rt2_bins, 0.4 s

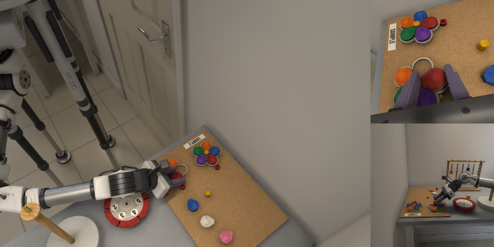R 653 400 37, -16 73 -67, 97 22 1, 41. Base. Camera 1039 288 867, -55 21 -81, 38 92 -2

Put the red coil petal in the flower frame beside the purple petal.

0 128 127 124 128 128 128 171 128 128 128
